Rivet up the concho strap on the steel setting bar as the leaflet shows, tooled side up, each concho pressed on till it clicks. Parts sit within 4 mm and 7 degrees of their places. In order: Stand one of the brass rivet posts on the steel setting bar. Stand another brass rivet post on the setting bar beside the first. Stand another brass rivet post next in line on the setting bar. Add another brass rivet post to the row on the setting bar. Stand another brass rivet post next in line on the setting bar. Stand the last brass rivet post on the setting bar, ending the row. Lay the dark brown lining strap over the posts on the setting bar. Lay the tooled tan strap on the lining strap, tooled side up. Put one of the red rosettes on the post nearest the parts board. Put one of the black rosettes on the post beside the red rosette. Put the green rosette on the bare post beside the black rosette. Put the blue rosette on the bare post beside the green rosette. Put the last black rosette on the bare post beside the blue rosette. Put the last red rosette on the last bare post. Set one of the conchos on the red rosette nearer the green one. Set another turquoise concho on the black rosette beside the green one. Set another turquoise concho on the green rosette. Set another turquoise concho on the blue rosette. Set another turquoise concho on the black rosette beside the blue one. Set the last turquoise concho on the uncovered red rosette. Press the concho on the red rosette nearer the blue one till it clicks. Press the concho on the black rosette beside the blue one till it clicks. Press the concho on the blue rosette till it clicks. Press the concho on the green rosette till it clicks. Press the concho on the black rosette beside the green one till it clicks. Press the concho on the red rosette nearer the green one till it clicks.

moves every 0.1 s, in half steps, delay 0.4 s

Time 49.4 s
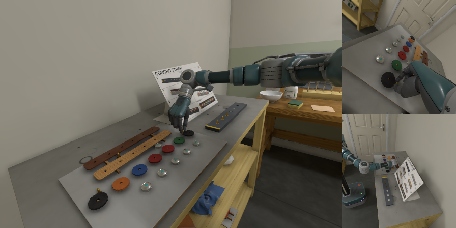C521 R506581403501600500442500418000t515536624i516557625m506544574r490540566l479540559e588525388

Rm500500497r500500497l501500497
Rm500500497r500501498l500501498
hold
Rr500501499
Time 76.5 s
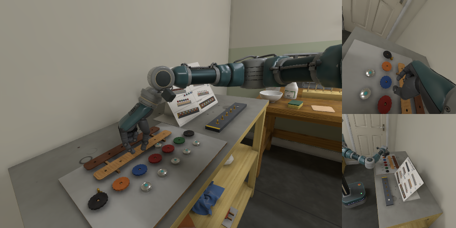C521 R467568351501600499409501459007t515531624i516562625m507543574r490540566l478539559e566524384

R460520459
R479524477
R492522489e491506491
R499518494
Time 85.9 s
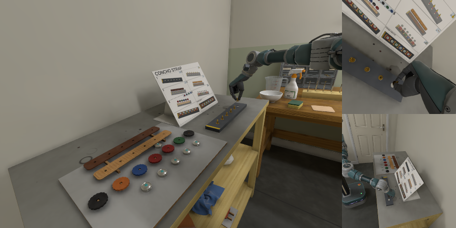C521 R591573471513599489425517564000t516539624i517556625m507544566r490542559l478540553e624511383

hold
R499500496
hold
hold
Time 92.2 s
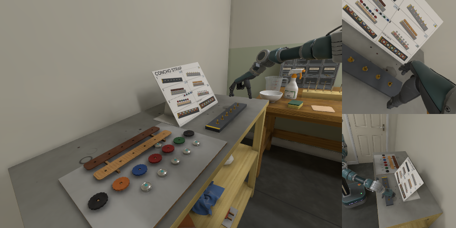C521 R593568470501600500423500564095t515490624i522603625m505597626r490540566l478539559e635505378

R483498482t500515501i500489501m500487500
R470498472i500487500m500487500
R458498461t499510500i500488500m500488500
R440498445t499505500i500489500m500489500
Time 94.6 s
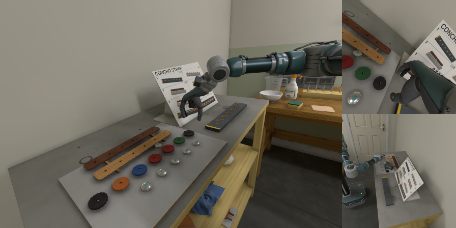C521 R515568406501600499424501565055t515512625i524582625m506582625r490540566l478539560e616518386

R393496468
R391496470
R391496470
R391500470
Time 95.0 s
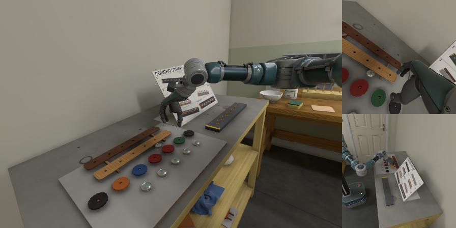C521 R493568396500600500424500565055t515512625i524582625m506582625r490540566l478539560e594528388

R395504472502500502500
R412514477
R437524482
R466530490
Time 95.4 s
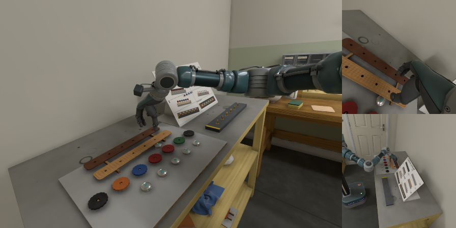C521 R470568390500600499424501565056t515512625i524582625m506582625r490540566l478539560e570532383

R490532497e493508493
R502524500
R502514500
R500506498
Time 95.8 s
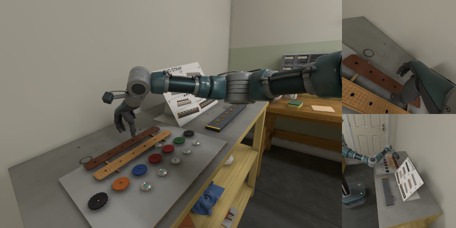C521 R451571386501600500424501565056t515512625i524582625m506582625r490540566l478539560e552533376

R499504496
hold
hold
hold
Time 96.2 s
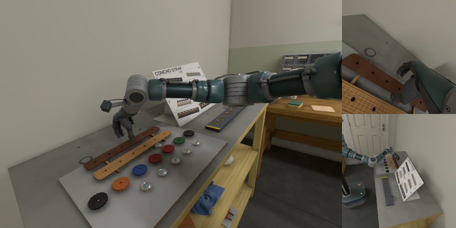C521 R450576386500600500424500565056t515512625i524582625m506582625r490540566l478539560e552535375

hold
hold
R502498500
hold
R502498500
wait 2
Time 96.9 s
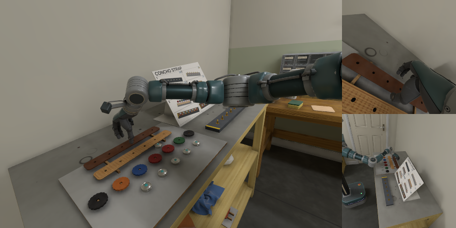C521 R449577386500600500424500565056t515512625i524582625m506582625r490540566l478539560e551535375

R504506497
R506514499
R504524499
R502528500
R502526498
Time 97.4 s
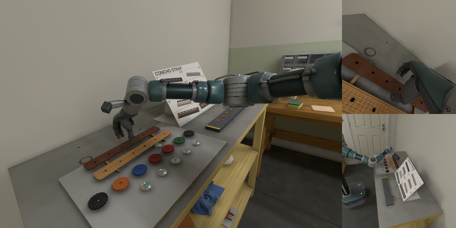C521 R450577386500600500424500565056t515512625i524582625m506582625r490540566l478539560e552535375

R502518498
R502510498
R502506498
hold
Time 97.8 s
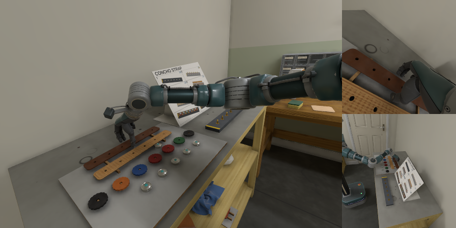C521 R450582386500600500424500565056t515512625i524582625m506582625r490540566l478539560e552537374

hold
hold
R501498496t500504500i500495500m500495500
R501492496
Rt500505500i500495500m500495500
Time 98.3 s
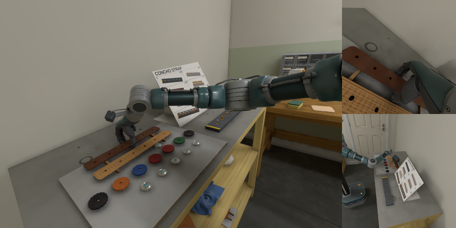C521 R450584387500600500424500565056t515511625i524582625m506582625r490540566l478539560e553538374

Rt500504500i500495500m500495500
Rt500504500i500495500m500495500
Rt500500499i500495500m500495500
Rt500504500i500499500m500499500
Rt501512498i500497499m500497499r500501498l501500498
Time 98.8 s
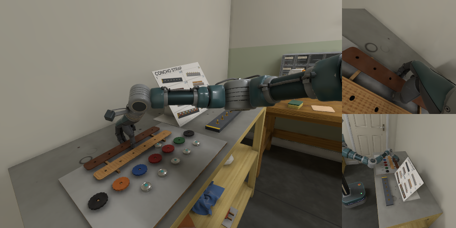C521 R450583386500600500424500565046t515516625i524577625m506577625r490540566l478539560e553538374

Rt501519497i499494499m500495498r500500497
Rt501518497i499492499m500493498r500500497l501500497
Rt501518496i499490498m500490497r500500497
Rt501517497r500500497l501500498
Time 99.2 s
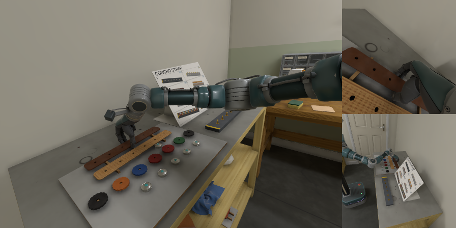C521 R450583386500600500424500565043t515516625i524574626m506574625r490540566l478539560e553538374

R502496498r500500497l500500498
R502490498t501518497m499491498r500500497l500500498
R500482498
R500472498r500501497l500501498
R504462497
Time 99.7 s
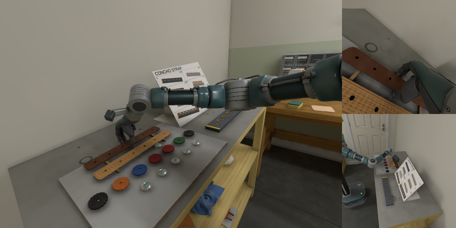C521 R450583386500600500424500565041t515518624i524574625m507574625r490540562l479539556e553538374

R516452496
R533448492r499501499l500501498
R567460485e555484533
R595476483
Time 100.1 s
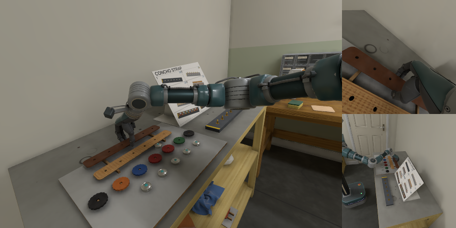C521 R450581386500600500424500565041t515518624i524573625m506574625r490540559l479540554e552537374

R611492483r500501499
R613500483500498498500
R612502491
R611502503
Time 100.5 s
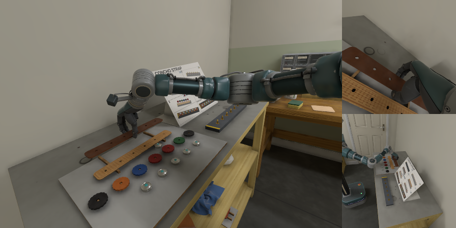C521 R457571385499600500424499565041t515518624i524573625m506574625r490541557l478541551e559534379

R610502522
R606502536
R598502551
R591500562
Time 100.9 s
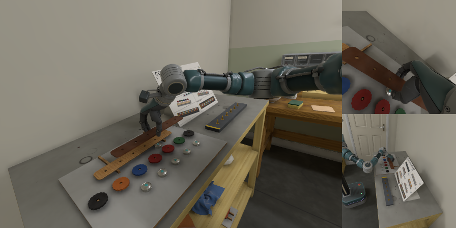C521 R480570383499600501424499564041t515518624i524573625m506574625r490542556l478541551e580533385

R588500569
R586498569
R586498569
R586500571498502500500
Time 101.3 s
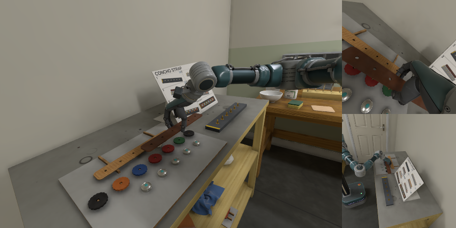C521 R502570390500600501423499564041t515518624i524573625m506574625r490542556l478541551e603526387

R586500571
R584500571
R586498569
R586498569e541462474
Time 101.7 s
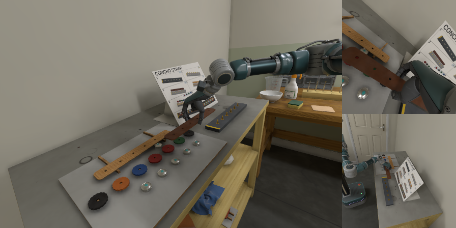C521 R520570405500600501423499564041t515518624i524573625m506574625r490542556l478541551e622514384

R586500569
R584500569
R586502569
R584502567502500500500
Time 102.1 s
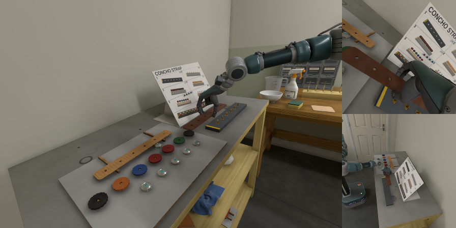C521 R538570420500600500423500564041t515518624i524573625m506574625r490542556l478541551e634503378

R570508557
R554516545
R534522528
R518522514
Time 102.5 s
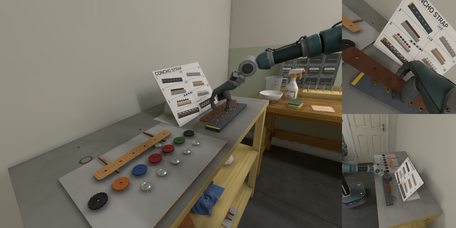C521 R557570435500600500423500564041t515518624i524573625m506574625r490542556l478541551e640497374

R506518501
R502512498
R499508496
hold
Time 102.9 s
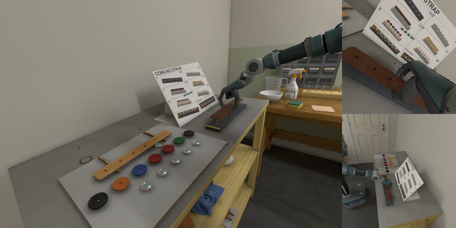C521 R569573445500600501423499564041t515518624i524573625m506574625r490542556l478541551e641497373

hold
hold
hold
hold
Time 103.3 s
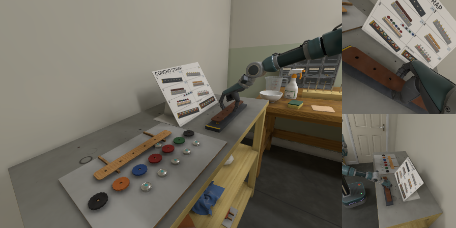C521 R570576446500600501423499564041t515518624i524573625m506574625r490542556l478541551e641498374

R500498498
R500500498502500498500
R500502498
R499502496
R499504496
R499508496
R499510496t502519496m500491497r500501500l500501500
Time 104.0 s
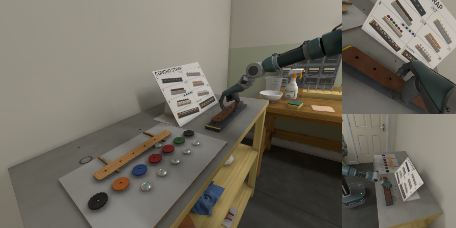C521 R570577446501600501423500564041t515518624i524573625m506574625r490542556l478541551e640498374

R500508498
R498504498
R497502496
R499500496
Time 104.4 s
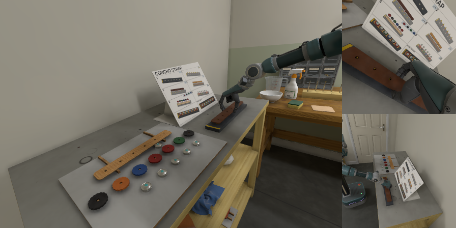C521 R570578446501600502423500564041t515518624i524573625m506574625r490542556l478541551e640498374

hold
hold
R500498498
hold
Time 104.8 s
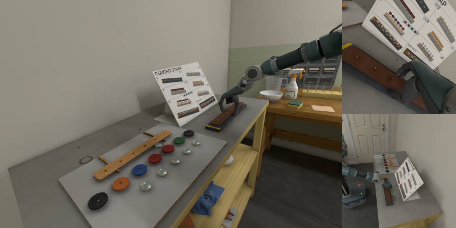C521 R570580446501600502423500564041t515518624i524573625m506574625r490543556l478542551e640499375

hold
R499498496
hold
hold
R499498496
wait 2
R499498496t501509499i499496500m500496499
Rt499500500i500499500m500499500
Rt500499500i500501500m500501500
Rt500499500i500501500m500501500
Rt500499500i500502500m500502500
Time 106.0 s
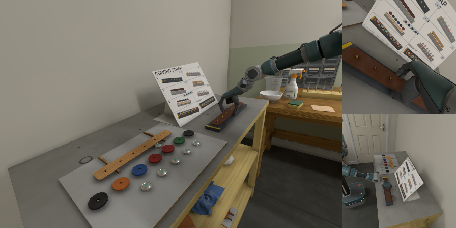C521 R570580446501600502423500564041t515518624i524573625m506574625r490543556l478542551e640499375

Rt500498500i500503500m500503500
Rt500494500i500507500m500507500r500499502l501498502
Rt500495500r500498506l500499502
Rt500498500r500499505l500499504
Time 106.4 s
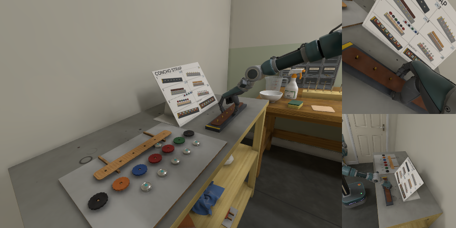C521 R570580446501600502423500564044t515516625i524575626m506575625r490543556l478542551e640499375

Rr500499503l500499503
R499492496r500500502l501498504
R499482496r500500502l501499503
R499468496r500500502l501499504
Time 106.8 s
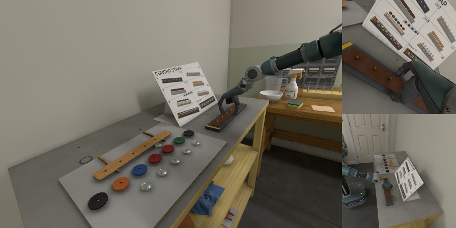C521 R570580446501600502423500564055t515511625i524581626m506581625r490541559l478541552e640499375

R497456496r500500502l500500502
R481452482r500500502l500500502
R455456462
R430468443r500499501
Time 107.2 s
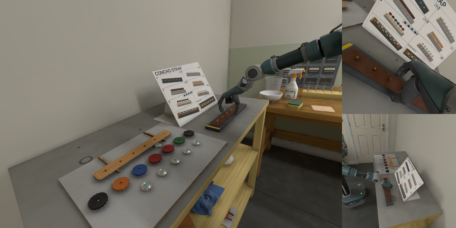C521 R570579446501600502423500564056t515511625i524582626m506583625r490541563l479539557e640498374

R419482434
R414494433
R414496433
R416498433
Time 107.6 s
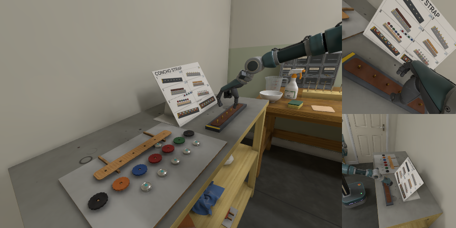C521 R565570443501600502423500564056t515511625i524582626m506583625r490541565l479539560e641496373

R416498433
R416498433
R414498433
R416498433
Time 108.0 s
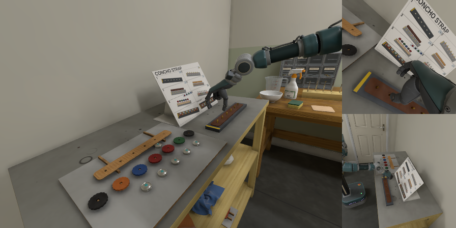C521 R547568430501600502423500564056t515511625i524582626m506583625r490540566l479539560e637499376

R416496433498500502500
R417496435
R415498435e420554517
R413498435e411548514
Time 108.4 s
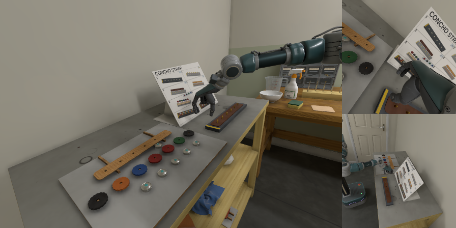C521 R530568416501600502424500565056t515511625i524582626m506583625r490540566l479539560e628509382

R411498437e404544509
R411498441
R411496441
R412498443
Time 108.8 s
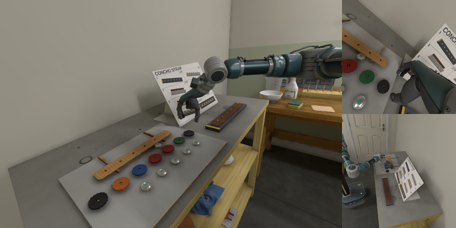C521 R512568403500600500424500565056t515511625i524582626m506583625r490540566l479539560e614521386

R410496444
R410500444
R410502444
R420510448e418508475
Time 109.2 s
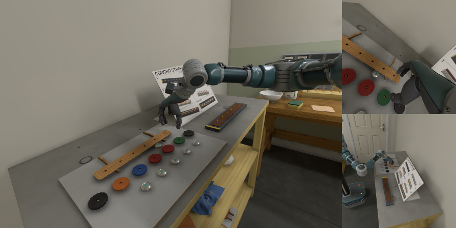C521 R492568391500600500424500565056t515511625i524582626m506583625r490540566l479539560e593530387

R438520460e436508476
R462528475
R484530488
R497526494
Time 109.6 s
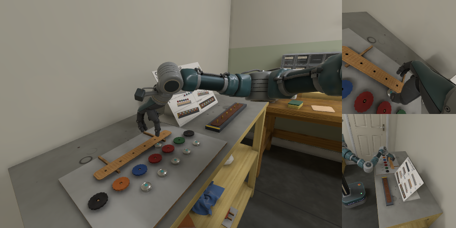C521 R473568380500600500424500565056t515511625i524582626m506583625r490540566l479539560e571535383

R500518498
R500510498
hold
R501500496
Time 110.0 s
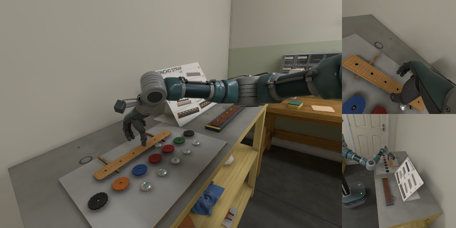C521 R464574374500600500424500565056t515511625i524582626m506583625r490540566l479539560e562537379

hold
R502500498
hold
hold
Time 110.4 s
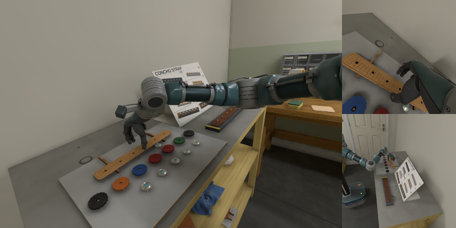C521 R463577375500600500424500565056t515511625i524582626m506583625r490540566l479539560e563539379

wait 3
R502498498
hold
R502498498
hold
hold
R502506500
R504514499
R504524499
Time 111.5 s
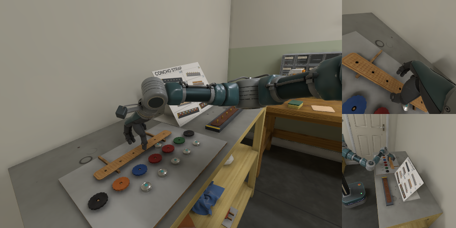C521 R464577375500600500424500565056t515511625i524582626m506583625r490540566l479539560e563539379

R502528498
R502524498
R500516498
R502510498
hold
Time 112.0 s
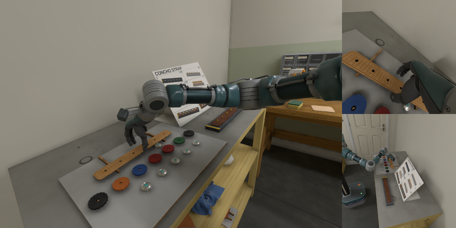C521 R464580375500600500424500565056t515511625i524582626m506583625r490540566l479539560e564540378

R502502498502498500500
hold
hold
R502498498t500502500i500498500m500497500
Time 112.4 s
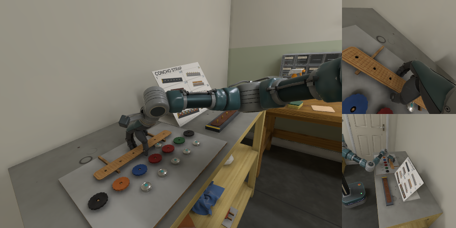C521 R464584375500600500424500565056t515511625i524582626m506583625r490540566l479539560e564542378

R502494498t500505500i500495500m500495500
R502492498m500495500
Rt500504500i500495500m500495500
Rt500504500i500495500m500495500
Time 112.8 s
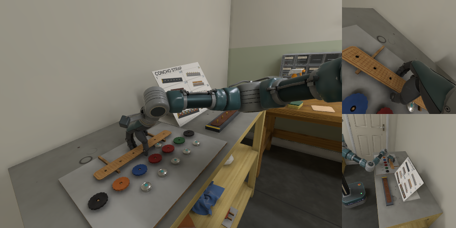C521 R464584375500600500423500564056t515511625i524582626m506582625r490540566l479539560e564542378

Rt500504500i500495500m500495500
Rt500499500i500498500m500500499
Rt500506499i500497499m500497499l500500499
Rt501514498i499495499m500495499r500500497l501500497
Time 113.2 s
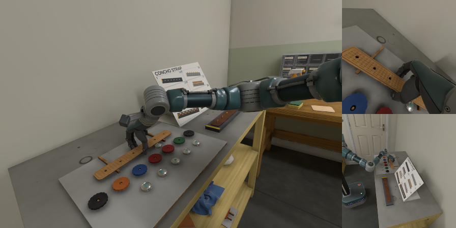C521 R464583375500600500423500564045t515516625i524576626m506576625r490540566l479539560e564541378

Rt501519496i499492498m500492498
Rr500500497l501501497
Rt501518497i499490499m499490498r500500497l501500497
Rr500500497l500500498
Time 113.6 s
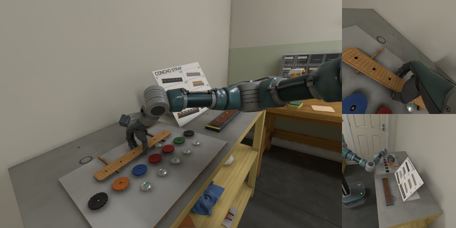C521 R464583375500600501423500564043t515517624i524574625m507575625r490540566l478539559e564541378

R499490496r500500497l500500498
R499482496
R501472496r500501497l500501498
R504464497
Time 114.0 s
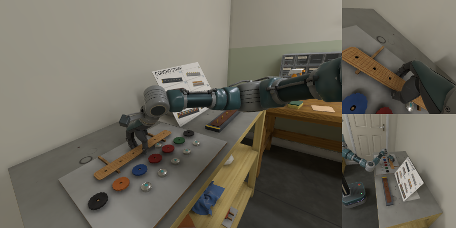C521 R464583375500600501423500564041t515518624i523574626m506574625r490540561l479539555e564541378

R514452502
R533448504m500492497r499501499l500501498
R566460509e556478527
R593478518e587478533
